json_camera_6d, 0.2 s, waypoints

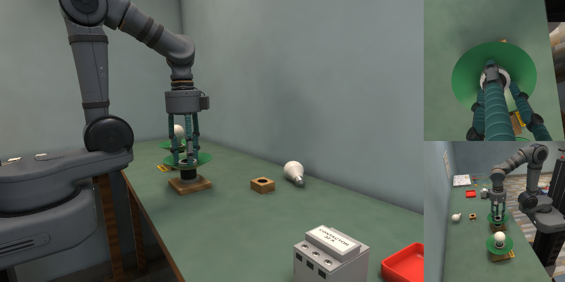R -72 53 701, 4 98 21, -66 18 -73, 52. Camera 281, -6 -98 -21
{"arm": {"position": [-0.072, 0.053, 0.701], "rotation": [0.748, 0.104, -0.655, -0.662, 0.183, -0.727], "gripper": 0.052}}

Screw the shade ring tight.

{"arm": {"position": [-0.072, 0.053, 0.701], "rotation": [0.743, 0.106, -0.661, -0.668, 0.182, -0.722], "gripper": 0.067}}
